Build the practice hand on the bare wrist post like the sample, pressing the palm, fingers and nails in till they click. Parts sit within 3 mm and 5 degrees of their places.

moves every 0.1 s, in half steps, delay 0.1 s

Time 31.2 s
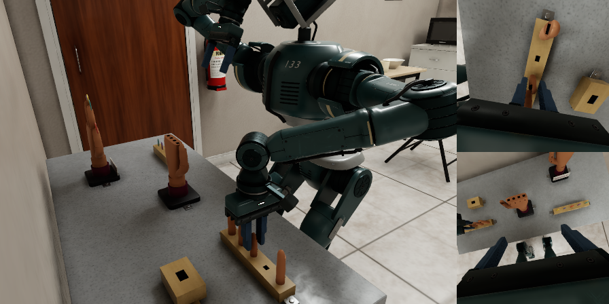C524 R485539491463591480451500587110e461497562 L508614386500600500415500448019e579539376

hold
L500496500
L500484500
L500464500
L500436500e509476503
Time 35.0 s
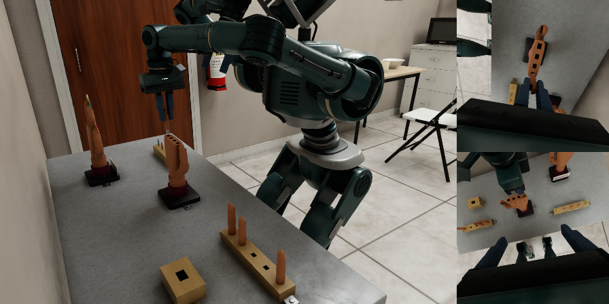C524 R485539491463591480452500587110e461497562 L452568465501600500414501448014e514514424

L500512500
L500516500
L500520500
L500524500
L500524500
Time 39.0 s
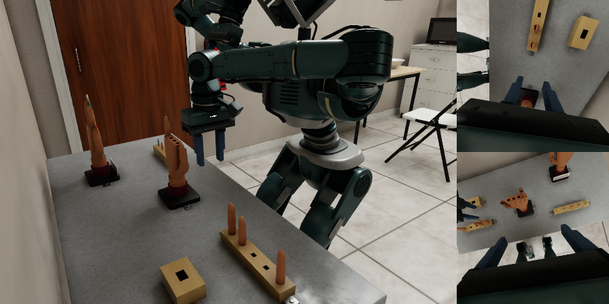C524 R484539491463591480451500587110e461497562 L486580415500600500414500449040e552519385

L562522412
L562522412
L560522413
L562522412499498498500e577526490
L562522412e573526495
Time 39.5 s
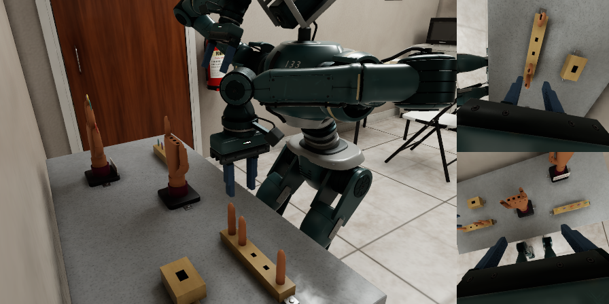C524 R485539491463591480451500587110e461497562 L503586391500600500414500448040e575528378

L560522413e568528499
L556528418
L547538429
L534542449
L519538471
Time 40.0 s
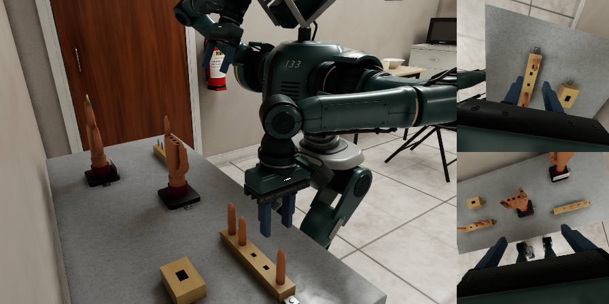C524 R485539491463591480451500587110e461497562 L518594370501600500415501448040e591535377

L507526486
hold
L500500500
hold
L500500500
L500506500
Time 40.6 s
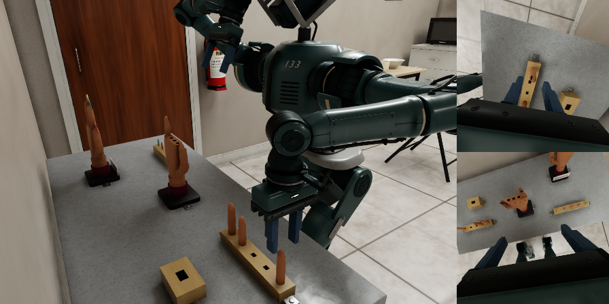C524 R485539491463591480452500587110e461497562 L520599367501600500415501448040e593538378

L498516501
L498530501
L497540499
L499540498
L500532500
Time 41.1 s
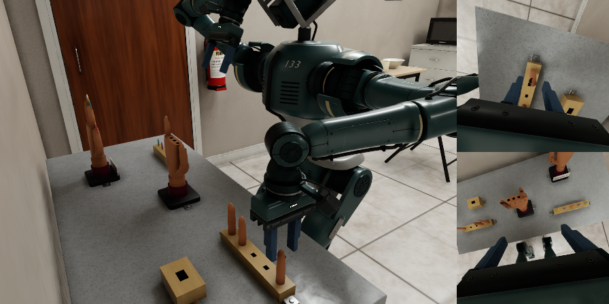C524 R485539491463591480451500587110e461497562 L519605367501600500415501448040e592539377

L501520502
L500508500
L500502500
hold
L500500500501500502460
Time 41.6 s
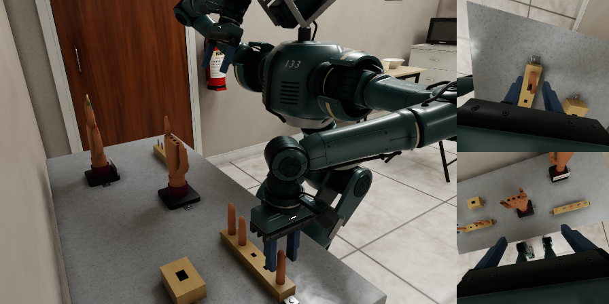C524 R485539491463591480451500587110e461497562 L519609367501600500415501448040e592540377

hold
hold
hold
hold
hold
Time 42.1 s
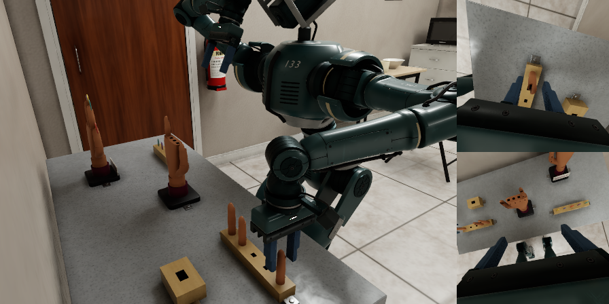C524 R485539491463591480452500587110e461497562 L519609367500600500415500448037e592540377

hold
hold
hold
hold
L500492500
L500478500
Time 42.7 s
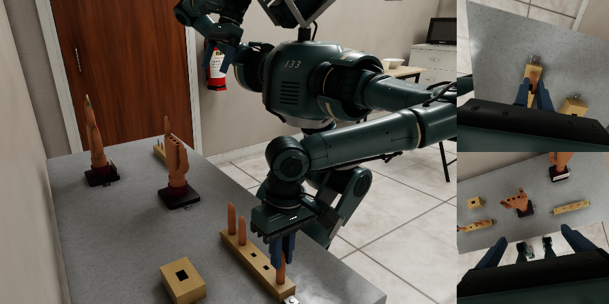C524 R485539491463591480452500587110e461497562 L519609367500600500415500448016e592540377

L496454505
L488432515e497476502
L477426534
L459436558499500498500
L447450573
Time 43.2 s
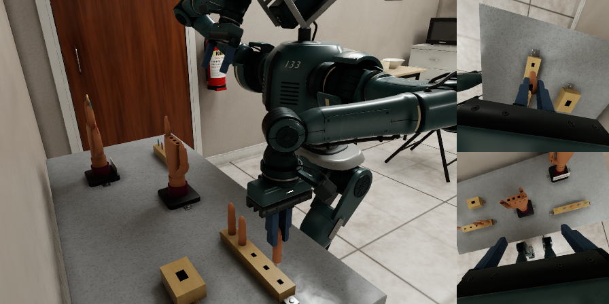C524 R485539491463591480452500587110e461498562 L517596370500600500415500448016e591536377

L444454579
L442454580
L444456579e434460509
L444456579e432460513
L442454580e431458519
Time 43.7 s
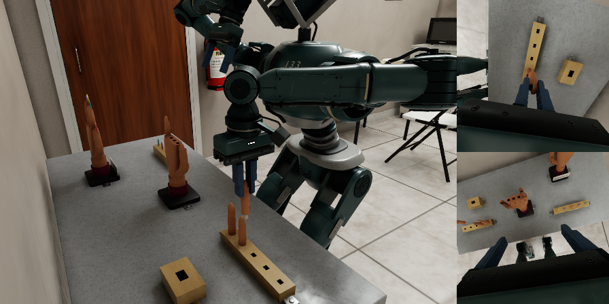C524 R485539491463591480452500587110e461497562 L502583392501600499415500448016e575527378

L443456578
L443456578
L444454579
L442454580
L441458579e430466546
